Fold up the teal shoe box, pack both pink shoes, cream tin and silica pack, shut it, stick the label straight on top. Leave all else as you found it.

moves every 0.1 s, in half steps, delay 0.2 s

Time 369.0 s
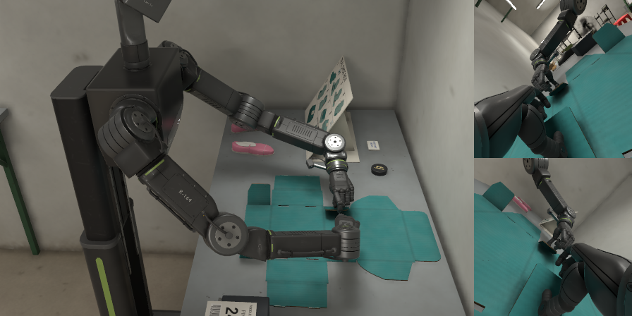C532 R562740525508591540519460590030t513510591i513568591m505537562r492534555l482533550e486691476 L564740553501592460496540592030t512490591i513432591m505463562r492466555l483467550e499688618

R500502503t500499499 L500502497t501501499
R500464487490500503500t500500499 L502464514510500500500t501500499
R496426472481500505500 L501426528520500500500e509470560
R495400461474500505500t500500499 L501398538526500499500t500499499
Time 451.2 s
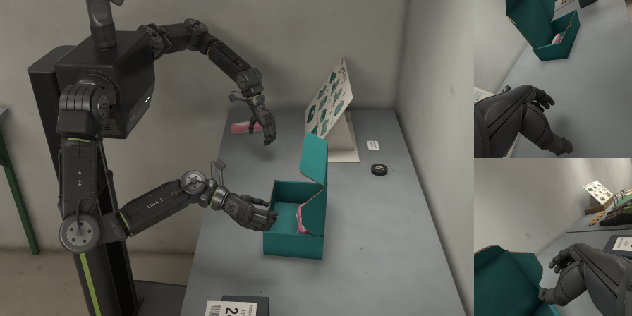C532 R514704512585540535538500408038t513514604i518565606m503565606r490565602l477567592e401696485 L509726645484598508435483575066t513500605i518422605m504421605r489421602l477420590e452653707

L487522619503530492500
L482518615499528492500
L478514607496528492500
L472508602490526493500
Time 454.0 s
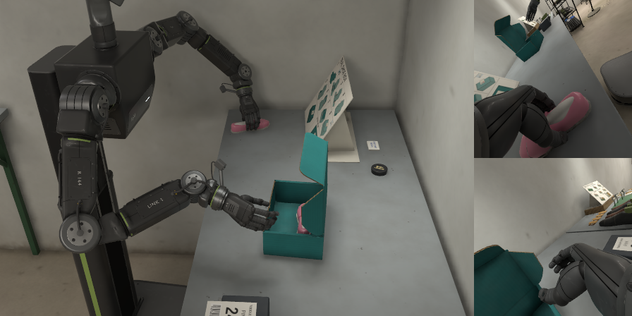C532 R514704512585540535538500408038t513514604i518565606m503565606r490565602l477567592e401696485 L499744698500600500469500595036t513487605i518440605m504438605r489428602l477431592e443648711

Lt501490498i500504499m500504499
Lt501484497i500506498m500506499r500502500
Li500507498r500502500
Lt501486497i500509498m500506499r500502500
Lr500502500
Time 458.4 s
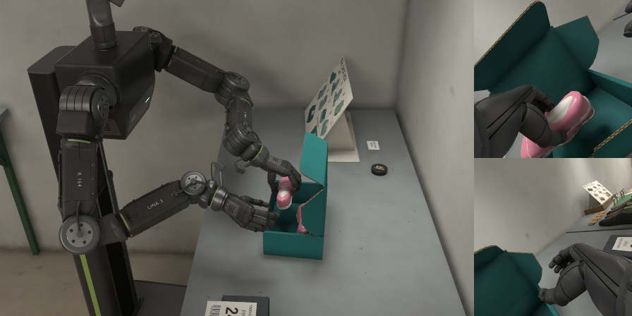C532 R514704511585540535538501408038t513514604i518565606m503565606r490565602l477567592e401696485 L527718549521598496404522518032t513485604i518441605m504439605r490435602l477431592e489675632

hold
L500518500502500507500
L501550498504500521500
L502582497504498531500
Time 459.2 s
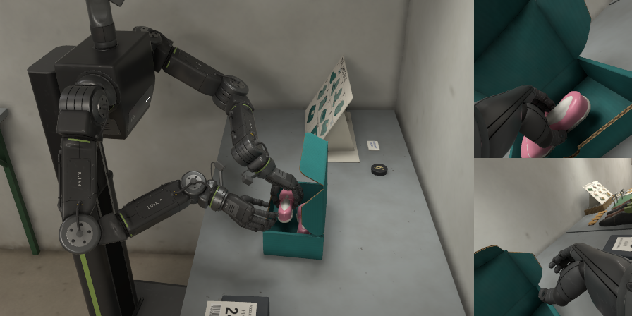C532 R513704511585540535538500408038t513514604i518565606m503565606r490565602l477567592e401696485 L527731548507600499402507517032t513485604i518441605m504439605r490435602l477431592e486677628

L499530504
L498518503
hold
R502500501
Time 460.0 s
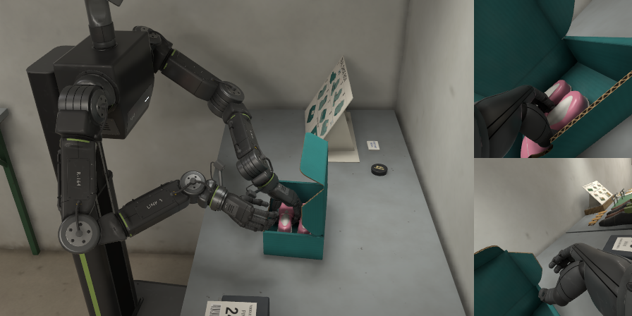C532 R513704511585540535538500408038t513514604i518565606m503565606r490565602l477567592e401696485 L527742548501600500402501517032t514486605i517442605m504440605r489435602l477431592e484680624

L500508503t501500500i500501500m500500499r500500499
L500506503t500501500i500499500m500499500r500499500l500499500
Lt500501500i500498500m500498500r500498500l500498500
L499496504t500501500i500497500m500496501r500496501l500497500
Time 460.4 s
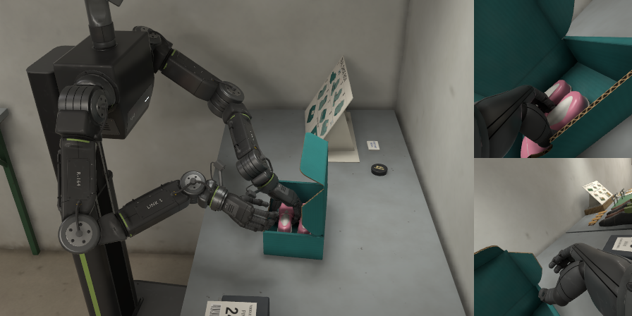C532 R513704511585540535538500408038t513514604i518565606m503565606r490565602l477567592e401696485 L527742548502600501402501517033t513487605i517442605m504440605r489436602l477431592e484680624

L499482504t500502500i500497500m500495501r500495501l500497500
L500452503497500498500t500505499i500492500m500491500r500492500
L498414503495500486500t499502500m500493500r500495500l500498500
L494390505495502474500m500496500r500499500l500501500e524468531
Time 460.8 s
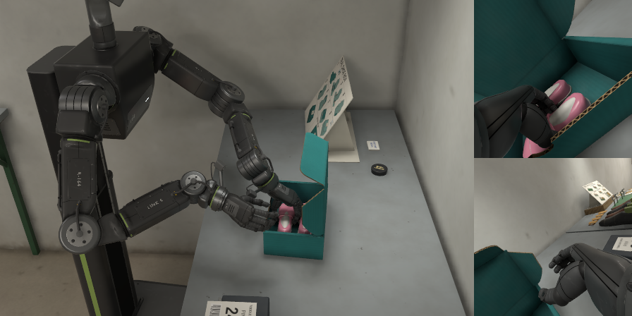C532 R514704511585540535538500408038t513514604i518565606m503565606r490565602l477567592e401696485 L527741548501600501402500517038t514489605i517439605m504437605r489433602l477428592e484680624

L490382507494502465500r500502500l500502500e528460529
L492404507496502469500l500501500e527456521
L496444505497500480500t500499500l500501500e517468511
L498478503l500501500
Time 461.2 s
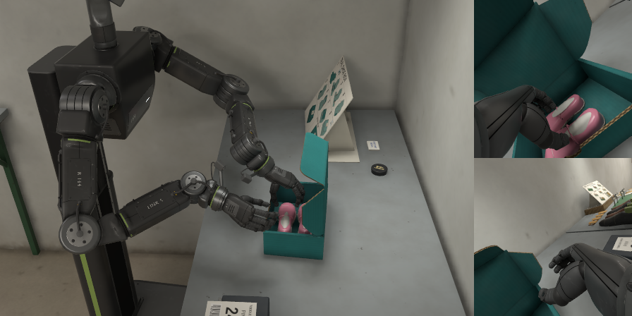C532 R513704511585540535538500408038t513514604i518565606m503565606r490565602l477567592e401696485 L527724549514599497403514518047t513491605i517432605m504431605r489429602l477428592e488675630

hold
hold
hold
hold
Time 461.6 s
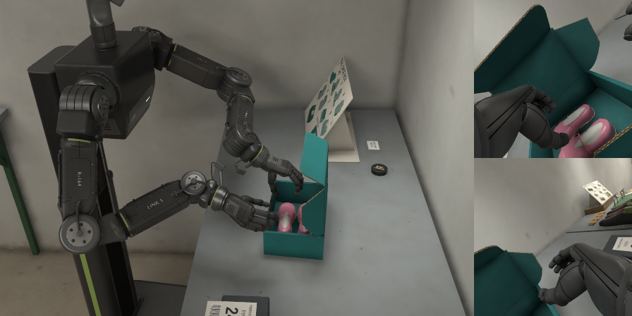C532 R514704511585540535538500408038t513514604i518565606m503565606r490565602l477567592e401696485 L527717549522597496404523518046t513490605i517432605m504431605r489430602l477429592e490671631

hold
L499498504
L498498506
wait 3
R475498506 L494474538496494502500t500503500i500496500m500498500r501498500l500497500e532424527
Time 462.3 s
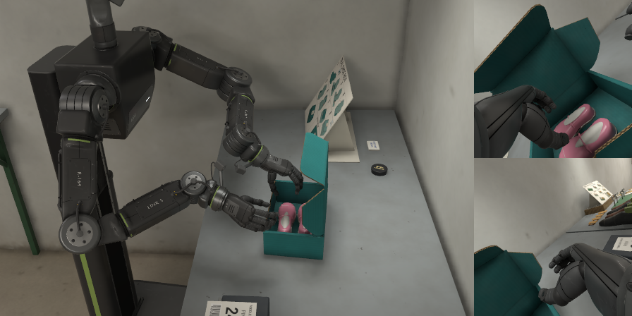C532 R514704511585540535538500408038t513514604i518565606m503565606r490565602l477567592e401696485 L527717550522597496404523518046t513490605i517432605m504431605r489430602l477429592e490671632

R451498511 L490452578492488504500t500508500i500491500m500492500r501492500l500492499e549368555
R433498514 L489434610491482506500t500514500i500486500m500487500r500487500l500489497e544348577
R432498516 L488432621491480508500t500513500i500490501m500487500r500488500l500490496e523368585
R452498513 L492430620491480508500i500492500r500492500e506380590
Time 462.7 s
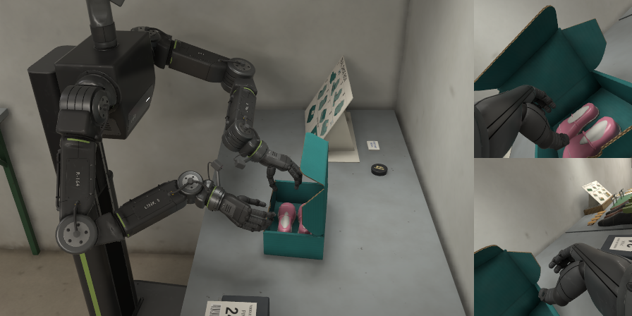C532 R510704512585540535538501408038t513514604i518565606m503564606r490565602l477567592e397696484 L526714554522597494404523515052t513493605i517429605m503429605r490428602l477426592e495661636

R477498507 L496432618491480508500e492382590
L502432615490480507500l499498499e480396595
L507434616488482509500e466422607
L515434615488482509500e455446614
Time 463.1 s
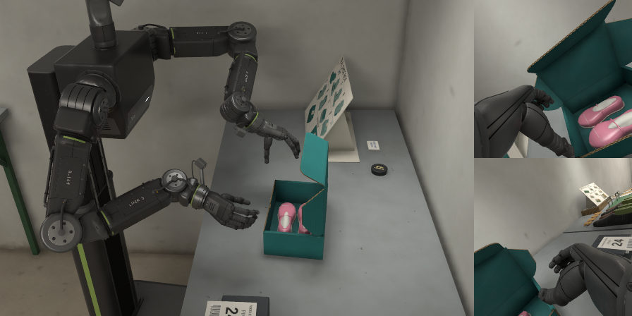C532 R501704514585540535538500408038t513514604i518565606m503564606r490565602l477567592e390694484 L525702575520598490402520502077t513506605i517417605m503416605r490416602l477418589e497638652

L522436615488484509500e446468617
L534438614488484509500e440480608
L545442612487484507500e435482601
L557446607487484507500
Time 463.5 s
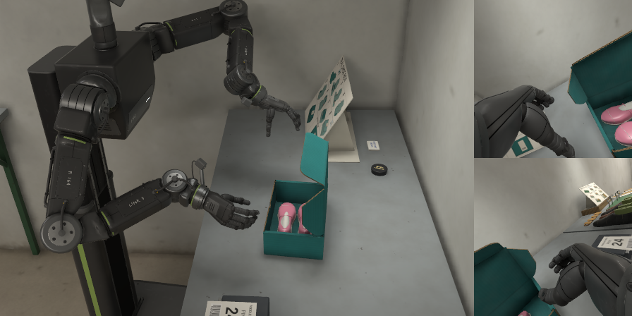C532 R501704514585540535538500408038t513514604i518565606m503565606r490565602l477567592e390694483 L528690595516597485402515490077t513506605i517416605m503416605r490415602l477417589e490627672

L565450603487484507500
L571454598490482507500
L575456596492480507500
L579460594492478507500
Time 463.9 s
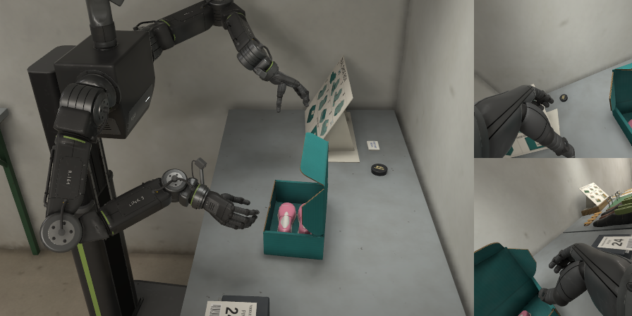C532 R501704514585540535538500408038t513514604i518565606m503565606r490565602l477567592e390694484 L537680614513597478402508480077t513506605i517416605m503416605r490415602l477417588e479625688

L583462592495476506500e496492502
L586466589496472505500e509488489
L586466589499470504500e516484479
L586468589502466504500
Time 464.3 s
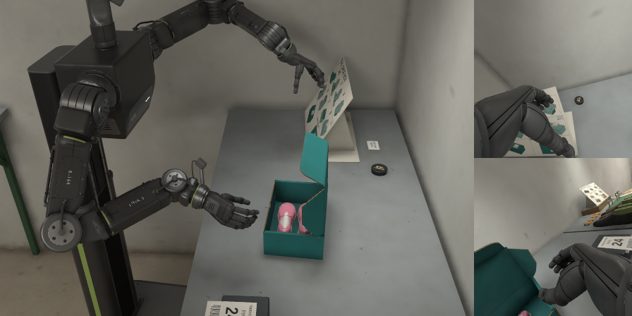C532 R501704514585540535538500408038t513514604i518565606m503565606r490565602l477567592e390694484 L552673631511596474406502467077t513506605i517416605m503416605r490415602l477417588e475625692

L585468590505462504500
L585470590506458502500
L580472584507460500500
L552480557506470499500
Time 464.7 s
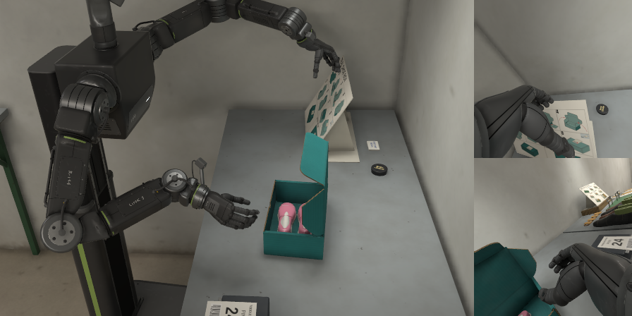C532 R501704514585540535538500408038t513514604i518565606m503565606r490565602l477567592e390694484 L568668647512596476414498449077t513506605i517416605m503416605r490415602l477417588e478623688

hold
hold
L497498500
L498498499
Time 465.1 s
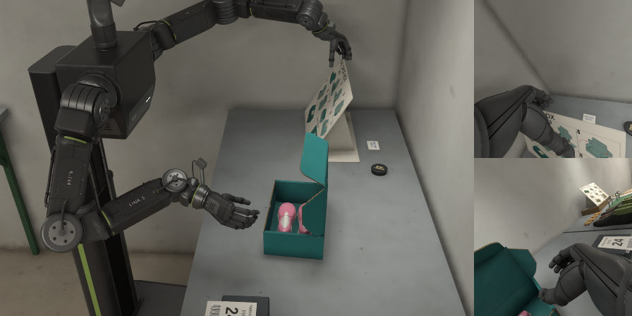C532 R502704514585540535538500408038t513514604i518565606m503565606r490565602l477567592e390694484 L579664659515597481425499434077t513506605i517416605m503416605r490415602l477417588e483622681

hold
hold
hold
hold
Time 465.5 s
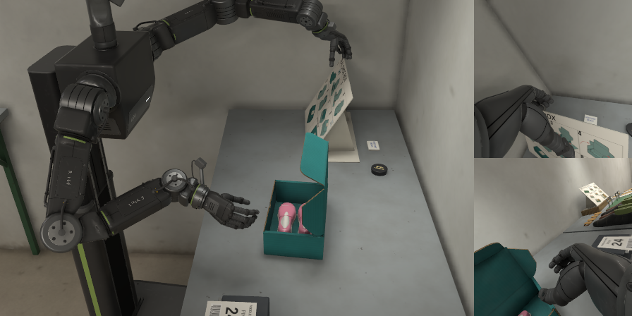C532 R501704514585540535538500408038t513514604i518565606m503565606r490565602l477567592e390694484 L579664659516597482426500433077t513506605i517416605m503416605r490415602l477417588e483622681

L497498498
L495498496
hold
hold
hold
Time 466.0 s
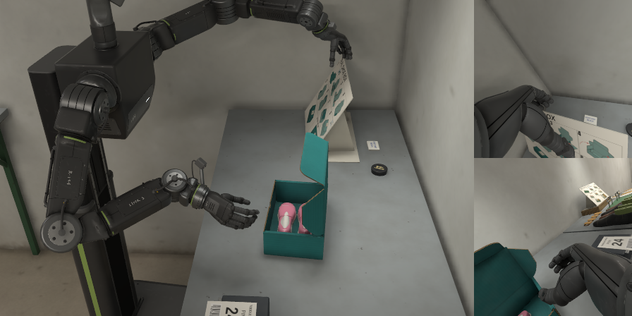C532 R501704514585540535538500408038t513514604i518565606m503565606r490565602l477567592e390694484 L579664659516597482426500433077t513506605i517416605m503416605r490415602l477417588e484622681

hold
B505495500
B514486500
B524476500
B533468500
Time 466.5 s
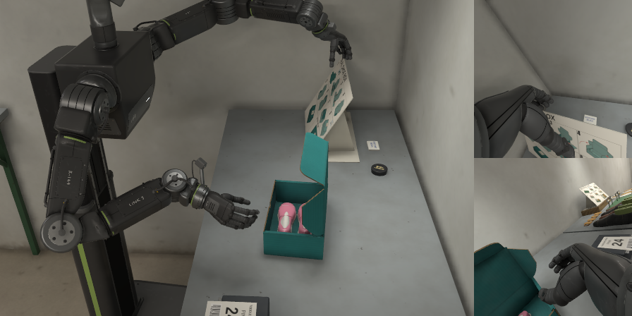C532 R501704514585540535538500408038t513514604i518565606m503565606r490565602l477567592e391694483 L579664658516597482426500433077t513506605i517416605m503416605r490415602l477417588e484622680

B539462500
B542459500
B542459500
B541461500
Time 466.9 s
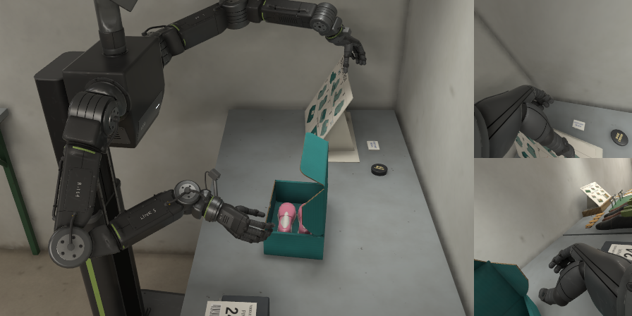C532 R513704498585540535538500408038t513514604i518565606m503565606r490565602l477567592e401694467 L590664642516597482426500433077t513506605i517416605m503416605r490415602l477417588e495622664

L494496505 B536465500
B529471500
B521480500
B511490500
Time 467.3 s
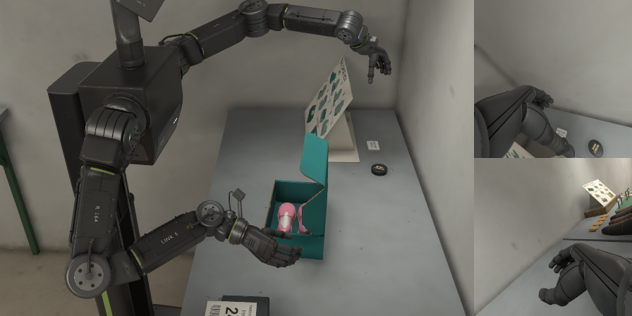C532 R527704477585540535538500408038t513514604i518565606m503565606r490565602l477567592e415694447 L605664622516597482426500433077t513506605i517416605m503416605r490415602l477417588e509622645

hold
hold
hold
hold
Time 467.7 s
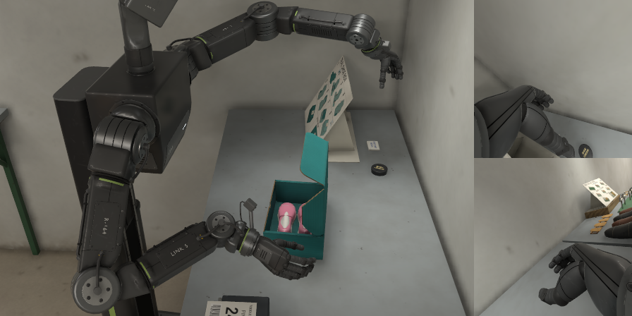C532 R532704471585540535538501408038t513514604i518565606m503565606r490565602l477567592e420694441 L609664615516597482426500433077t513506605i517416605m503416605r490415602l477417588e513622639

hold
hold
hold
hold
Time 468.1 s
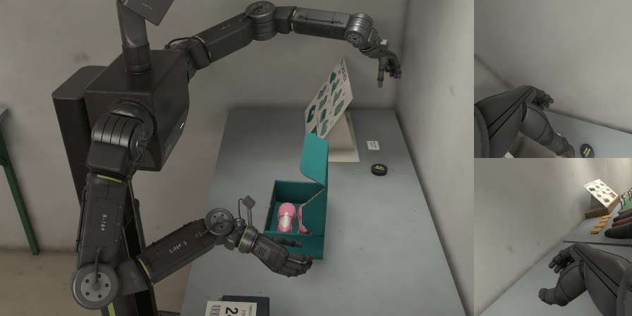C532 R531704471585540535538500408038t513514604i518565606m503565606r490565602l477567592e420694441 L609664616516597482426500433077t513506605i517416605m503416605r490415602l477417588e514622638

hold
hold
hold
L498506499
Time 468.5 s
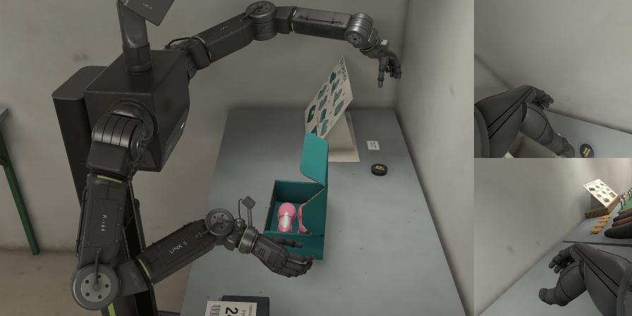C532 R531704472585540535538500408038t513514604i518565606m503565606r490565602l477567592e420694441 L609664616516597482426500433077t513506605i517416605m503416605r490415602l477417588e513622638

L497544500
L496588502
L499620502
L499630502e512550494
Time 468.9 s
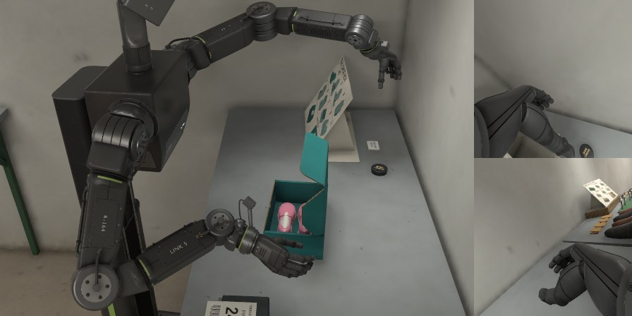C532 R531704471585540535538500408038t513514604i518565606m503565606r490565602l477567592e420694441 L609666616516597482426500433077t513506605i517416605m503416605r490415602l477417588e514623638

L499632502e515548487
L497632500
L497632500
L497630500
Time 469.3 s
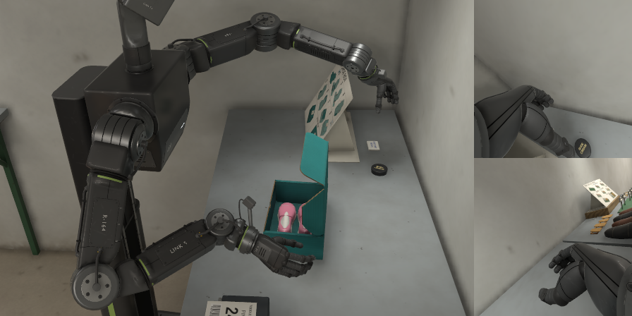C532 R531704471585540535538500408038t513514604i518565606m503565606r490565602l477567592e420694441 L609689616516597482426500433077t513506605i517416605m503416605r490415602l477417588e515632638

L497630500
L497630500e517568458
L499632502e516572447
L499622502
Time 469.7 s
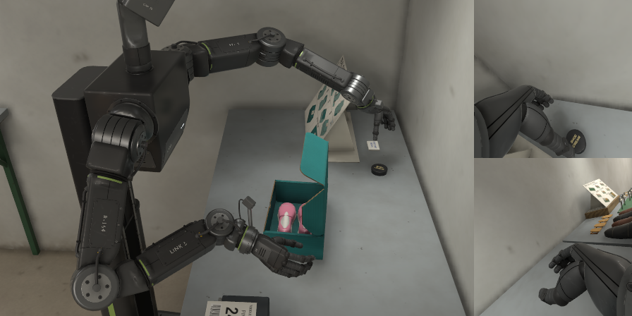C532 R531704471585540535538500408038t513514604i518565606m503565606r490565602l477567592e420694441 L609713616516597482426500433077t513506605i517416605m503416605r490415602l477417588e518643634

L497584500
L496540499
hold
hold
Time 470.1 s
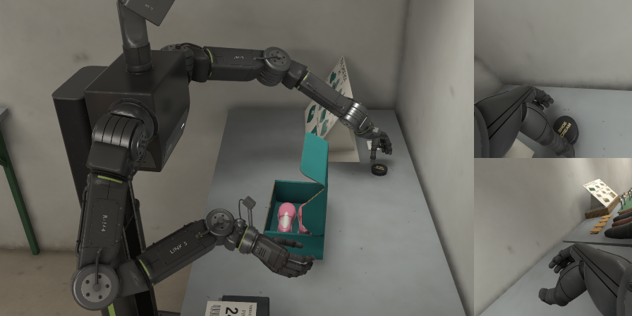C532 R531704471585540535538500408038t513514604i518565606m503565606r490565602l477567592e420694441 L609734616515597482425499433077t513506605i517416605m503416605r490415602l477417588e520655625

hold
L498522499t500498500i500503500m500502500r500503500l500503501
L498546496t500496500i500505500m500505500r500505500l500505502
L496550495t500496500i500505500l500505502
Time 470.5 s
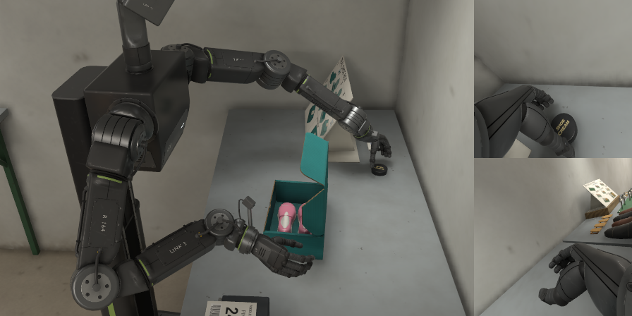C532 R531704471585540535538500408038t513514604i518565606m503565606r490565602l477567592e420694441 L609736616516597482426500433077t513506605i517416605m503416605r490415602l477417588e520656624

L497536498t500496500i500505500m500505500r500505500l500506502
L496518499t500496500i500505500m500505500r500505500l500505501
Li500505500m500505500r500505500l499504500
L497502500t500497500i501505500m500505500r500505500l499501499
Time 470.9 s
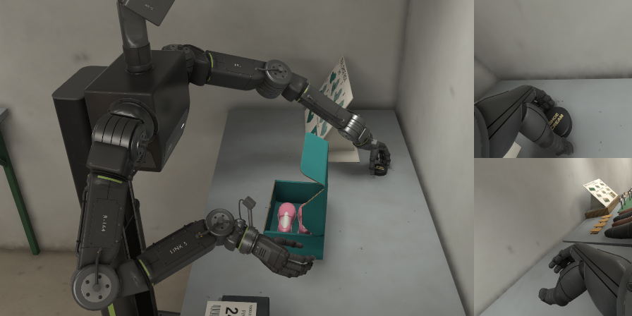C532 R531704471585540535538500408038t513514604i518565606m503565606r490565602l477567592e420694441 L609744616516597482425500433068t513501605i517422605m504421605r490420602l477425592e520663619

Lt500497500i501505500m500505500r500505500l499499499
Lt500497500i500505500m500505500r500505500l499498498
L496502499t500497500i500505500m500505500r500505500l499497498
Lt500497500i500505500m500505500r500505500l499497498
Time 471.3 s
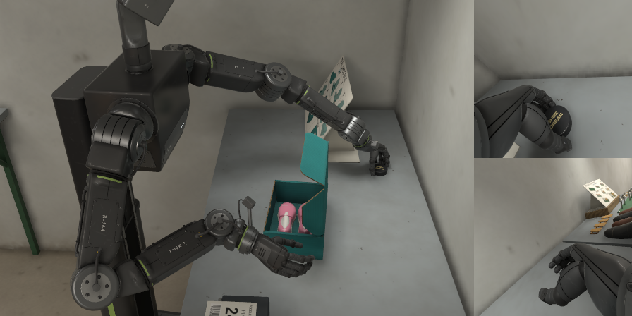C532 R531704471585540535538500408038t513514604i518565606m503565606r490565602l477567592e420694441 L609744616516597482426500433059t513497605i518428605m504424605r490426602l478432593e520664618

Lt500497500i500505500m500505500r500505500l500494499
Lt500502500i499500500m500505500r500505500l500495500
Li500499500m500505500r499505500
Lm500505500r499505500
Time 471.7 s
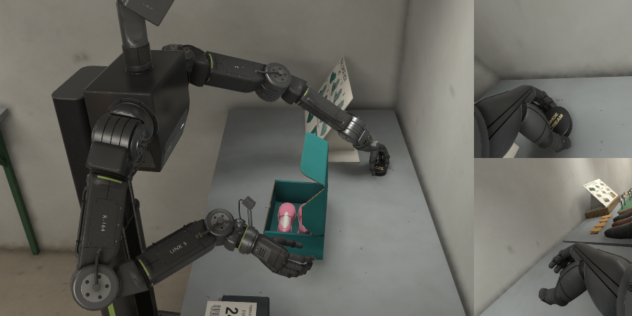C532 R531704471585540535538500408038t513514604i518565606m503565606r490565602l477567592e420694441 L610744616516597482426501433052t513495605i518432605m504428605r490430602l477428592e520664618

Lm499505500
Lt500501500m499505500r500505500
Lm500505500
Li500501500m500501500r500505500
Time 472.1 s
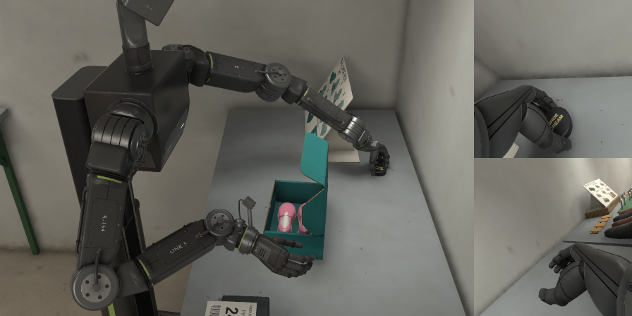C532 R531704471585540535538500408038t513514604i518565606m503565606r490565602l477567592e420694441 L610744616516597483425501433053t513497605i518431605m504432605r489432602l477425592e520664618

Lt500493500i500504500m500501500
Lt500487500i500507500m500502500
Lt501484499i500507499m500504499
Lr500503500
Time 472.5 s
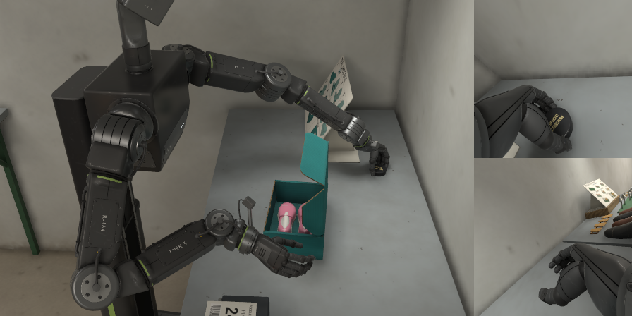C532 R531704471585540535538500408038t513514604i518565606m503565606r490565602l477567592e420694441 L609744616516597482426501433051t513496605i518433605m503434605r490436602l477425592e520664618

Lt501486499i499508499m500508499r500505500
L496496499t500486499i499509499
L491462498496500505500r500505500
L485422496491504508500r500502500
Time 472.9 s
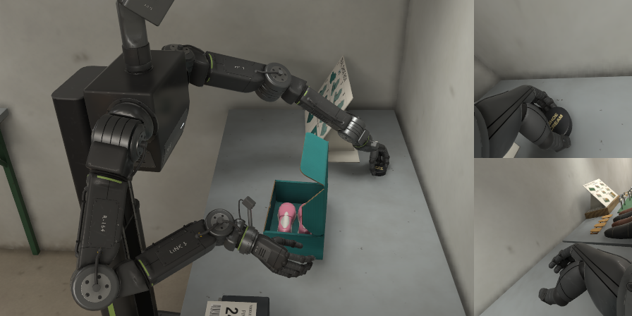C532 R531704471585540535538500408038t513514604i518565606m503565606r490565602l477567592e420694441 L609744616516597483426501433048t513494605i518434605m503433605r490437602l477425592e520664618

L465398483487510510500e488412584
L437402467486520509500
L412420457485526506500
L396436455485532503500
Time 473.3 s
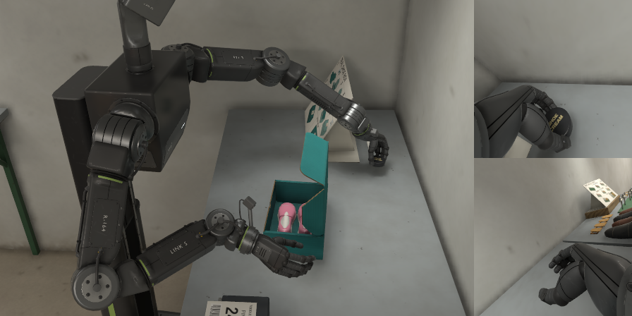C532 R531704471585540535538500408038t513514604i518565606m503565606r490565602l477567592e420694441 L606732614512597477423494436048t513495605i518435605m503435606r489440602l477425592e519655627

L386448461486534499500
L379456468486534495500
L375462475487534490500
L371468481488534486500t499484499
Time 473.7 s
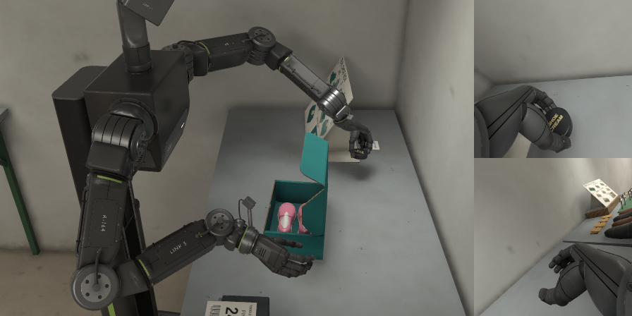C532 R531704471585540535538500408038t513514604i518565606m503565606r490565602l477567592e420694441 L588721606506595468413490452048t513495605i518435605m503435606r489440602l477425592e510644645

L368474485491534483500
L367478486493534480500
L368482482495534476500
L370486476498534476500
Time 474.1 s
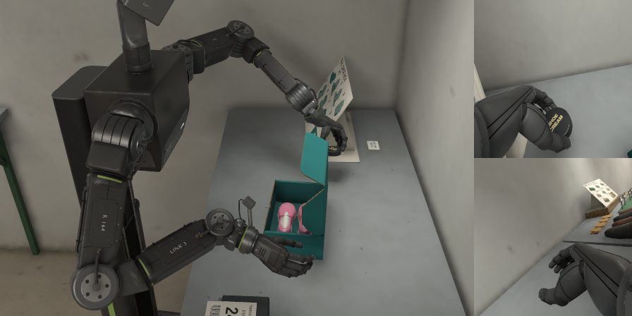C532 R531704472585540535538500408038t513514604i518565606m503565606r490565602l477567592e420694441 L566716603508592462404496471048t513495605i518435605m503434606r489440602l477425592e493643660

L372490463501536476500
L379494448502536474500
L392498427505534476500
L407502408509532479500
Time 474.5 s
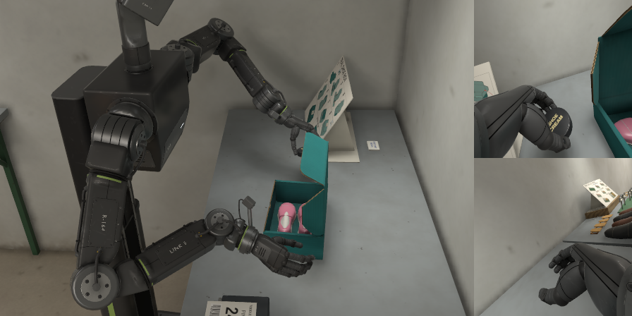C532 R531704472585540535538500408038t513514604i518565606m503565606r490565602l477567592e420694441 L543714598514590460401511491048t512495605i518435605m503434606r489440602l477425592e476643668

L427504391511530483500e568528471
L446506380510526487500e601534454
L464508376510522490500e624540431
L475510372512520494500e629548410
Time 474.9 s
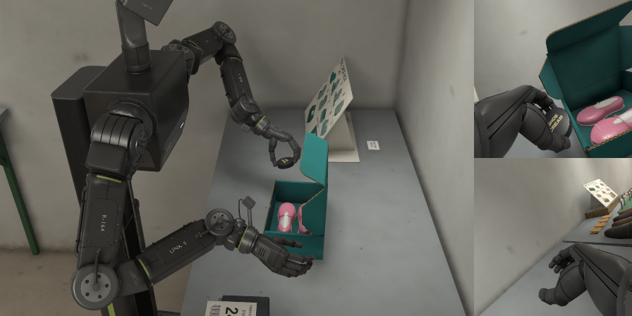C532 R531704472585540535538500408038t513514604i518565606m503565606r490565602l477567592e420694441 L528714582518591462404524511048t512495605i518435605m503434606r489440602l477425592e478646667

L483510371512518497500e627546393
L489508370511518499500e617538380
L494508370512516501500
L499508370512514501500
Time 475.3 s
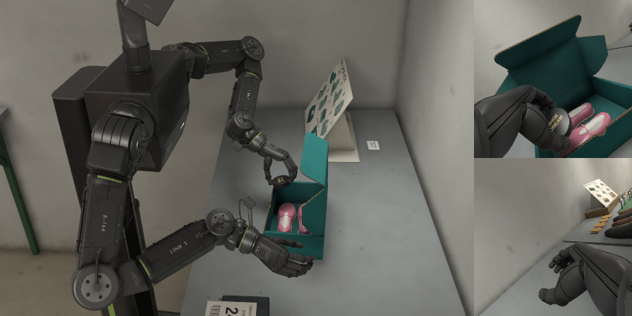C532 R531704471585540535538500408038t513514604i518565606m503565606r490565602l477567592e420694441 L524717560517593466407526524048t512495605i518435605m503434606r489440602l477425592e501654653

L504512377510514503500e570522370
L509516386511512506500e554514380
L524538413509508514500e535508408
L538564444508506526500e519506439
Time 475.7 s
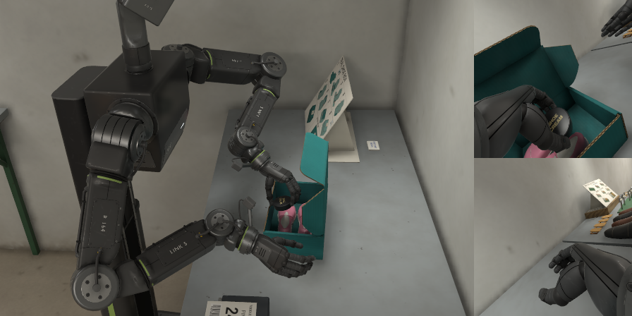C532 R531704471585540535538500408038t513514604i518565606m503565606r490565602l477567592e420694441 L524719537513595472409523534048t512495605i518435605m503434606r489440602l477425592e517659629

L541588473506502532500e507514465
L533598493504500531500e499522474
L519584502501500521500
L508564503
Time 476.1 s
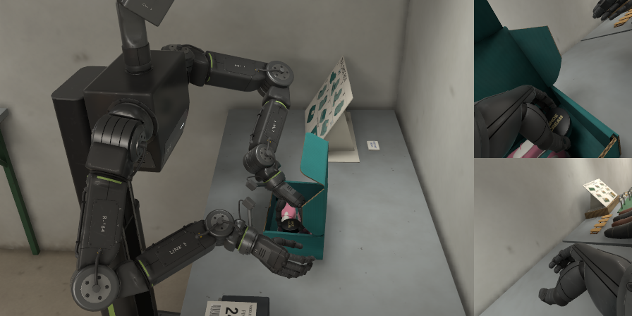C532 R531704471585540535538500408038t513514604i518565606m503565606r490565602l477567592e420694441 L530731526497597477408507538048t512495605i518435605m503434606r489440602l477425592e522661616

L502542504500500503500
L499526504
L499514504
L498506503
